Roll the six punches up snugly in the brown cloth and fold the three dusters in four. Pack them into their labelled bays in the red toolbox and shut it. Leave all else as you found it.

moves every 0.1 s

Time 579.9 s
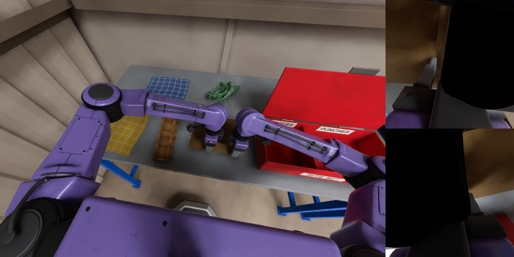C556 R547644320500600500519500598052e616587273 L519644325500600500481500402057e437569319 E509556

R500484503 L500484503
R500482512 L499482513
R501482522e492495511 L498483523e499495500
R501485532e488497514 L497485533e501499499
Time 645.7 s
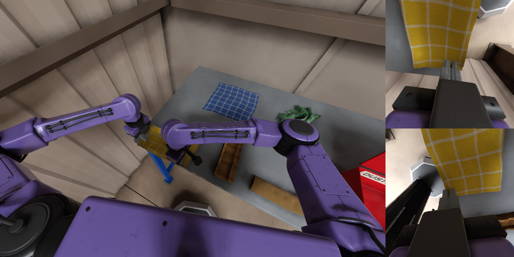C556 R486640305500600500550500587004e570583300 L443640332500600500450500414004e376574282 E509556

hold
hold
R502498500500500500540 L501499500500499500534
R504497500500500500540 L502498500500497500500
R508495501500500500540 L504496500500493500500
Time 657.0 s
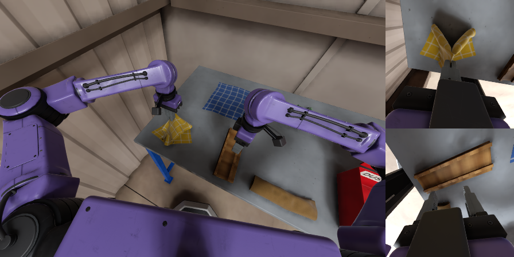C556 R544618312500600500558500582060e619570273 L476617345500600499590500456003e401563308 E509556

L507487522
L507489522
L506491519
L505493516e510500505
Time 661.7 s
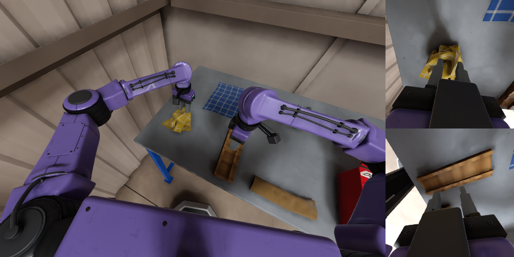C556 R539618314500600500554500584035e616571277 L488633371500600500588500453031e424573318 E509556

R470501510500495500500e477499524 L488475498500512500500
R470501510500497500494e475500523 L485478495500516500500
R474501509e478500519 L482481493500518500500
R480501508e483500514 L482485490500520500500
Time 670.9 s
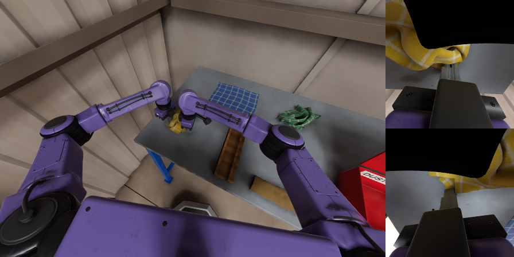C556 R495647346499600500528500596000e564589299 L466647360500600500443500418003e402588307 E509556

R505503489 L493500497500498500500
R506503486500503499500 L492499496500497500500
R507502484500503499500 L491499495500497500500
R507502483499504499500e514503497 L491498495500497500500
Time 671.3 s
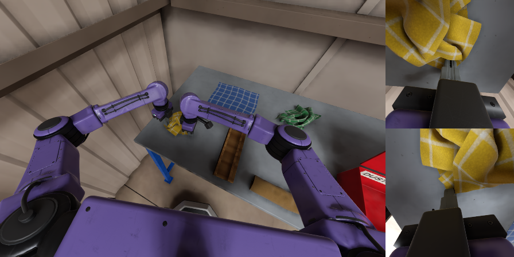C556 R497647341500600501531499595000e569589299 L463647358500600500446500416003e399588305 E509556

R508502483499504500500 L490499495500497500500
R508502484499504500500 L490499495500497500500
R507502483499503500500 L490499495500497500500
R507502483499503499500 L490498495500497500500
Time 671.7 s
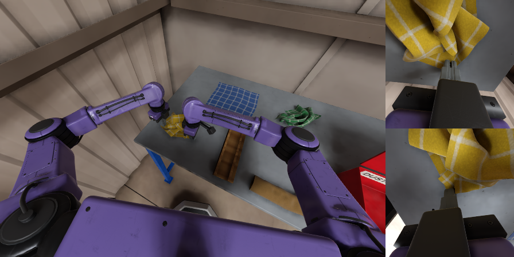C556 R499647335499600501536500593000e574589298 L459647356500600500449500414003e396587303 E509556

R507502484499503499500 L490498495500497500500
R507502485499503500500e511502497 L491499496499497500500
R506502487499503500500e509503497 L493499497
R505502489 L494499497500498500500
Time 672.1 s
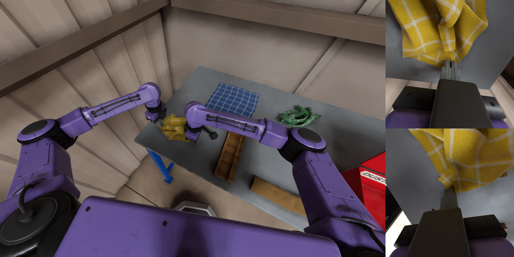C556 R501647330499600501539500592000e578589297 L456646355500600500452500412003e393586301 E509556

R504502492499502499500 L495499498
R503502494 L497500499500499500500
hold
L500500500
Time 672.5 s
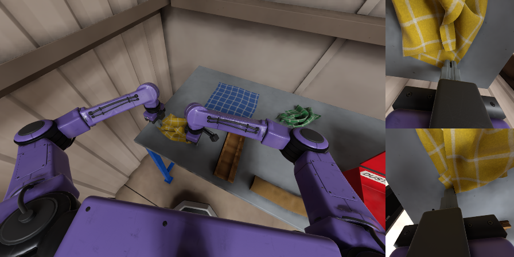C556 R502647329500600500540500592000e580589297 L455646355500600500453500412003e392585300 E509556

L500500500
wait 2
R501501500
R501499500
R501496500500501500500
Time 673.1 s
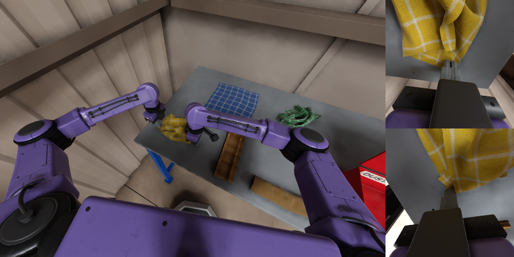C556 R502647329500600500540500592000e580589296 L455646354500600500453500412003e392585300 E509556

R500492500
R500487500500502500500
R499484501500502500500
R497484503e498493502
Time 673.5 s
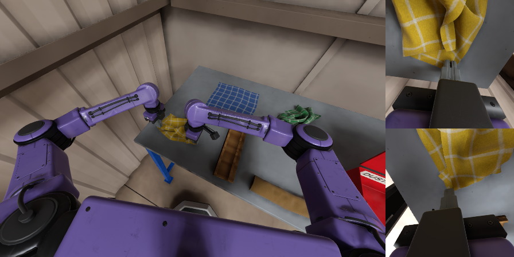C556 R502642329500600500542500591000e580586297 L455646354500600500453500412003e392585300 E509556

R495485505500501500500
R494489506
R495491507500501500500
R496494505
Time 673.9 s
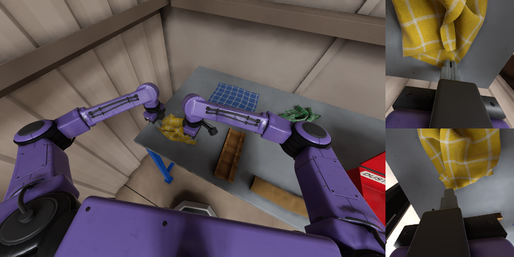C556 R500638331500600500543500590000e578584298 L455646354500600500453500412003e392585300 E509556

R498496503
R499498501
hold
hold
hold
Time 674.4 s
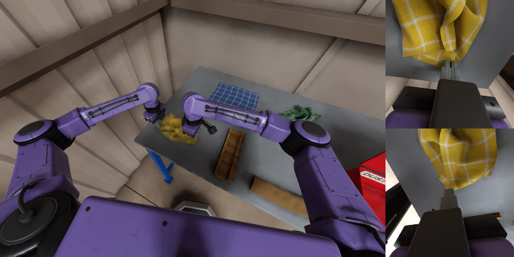C556 R500638332500600500544500590000e577583299 L455646354500600500453500412003e392585300 E509556

R501500500500500500540 L500498500
R502499499500500501540 L501494500
R505496497501500502540 L502488499e500500500
R507494495501500503517 L504482499
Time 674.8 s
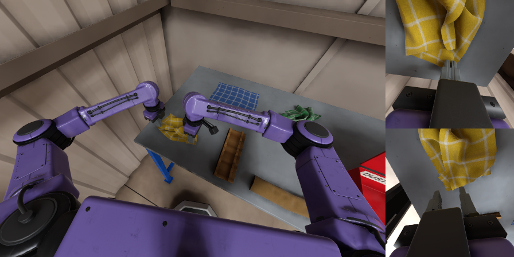C556 R501637331499600501543500590050e578583298 L455643354500600500453500412003e392585300 E509556

R509492493502500504500 L506475498
R510491492502500505500 L507469499
R511489492503500506500e524503491 L507466499
R512489492503500506500e524504490 L507464498
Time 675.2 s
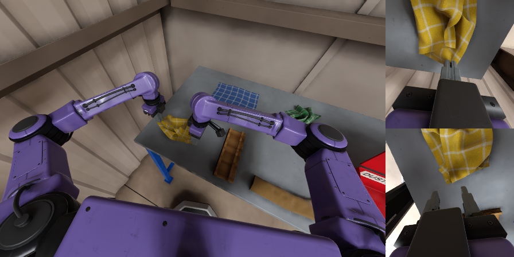C556 R504633328492600504543500590050e586583296 L458632354500600500453500412003e392581301 E509556

R511489493503500506500e522504490 L507464498
R510488493503500506500e521502490 L508464497
R509488494503500507500 L507464497
R509487494503500507500 L507464497
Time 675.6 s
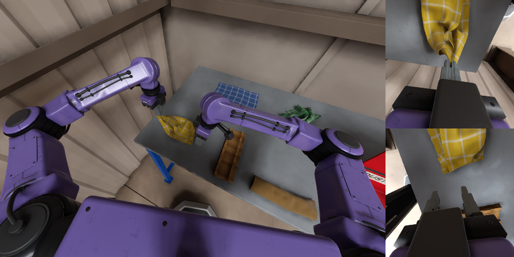C556 R508629326483598508543500590050e594584292 L460619353500600500453500412003e393575303 E509556

R509487494503500507500 L507464497e505483505
R509486494503500507500 L508464496e506485505
R508486494503500508500 L509464496
R508485494504500508500 L509464496
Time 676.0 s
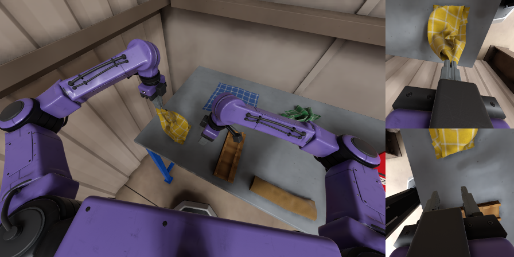C556 R511624324474596512544500590050e602585287 L463606352500600500453500412003e396570305 E509556

R507486494504500508500e519506485 L509465496
R507485495504500508500 L509464496
R506485495504500509500 L508464496
R506485496504500509500 L509464495
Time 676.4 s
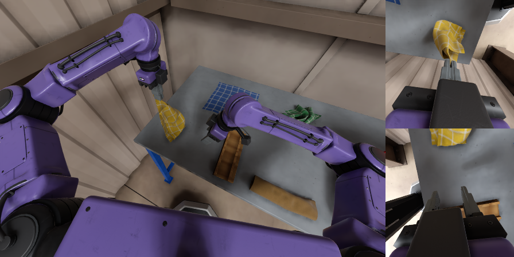C556 R514618322464592518544500590050e608586282 L467592350500600500453500412003e398561306 E509556

R505486496504500509500 L509465495
R504486497504500509500 L509465495e510480502
R503487498504500509500 L509464496
R502488499505500509500e513508483 L509464496
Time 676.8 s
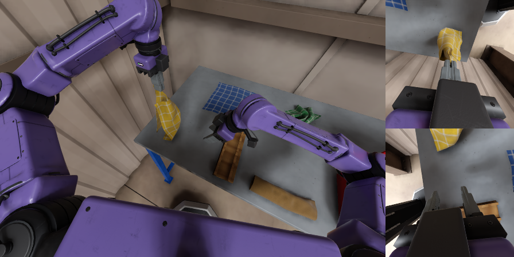C556 R515613321454586522544500590050e614587276 L470579349500600500453500412003e402553307 E509556

R501489500505500510500 L509464496
R501489499505500510500 L509465495
R501489500505500511500 L509464495
R501490499505500511500 L508465495
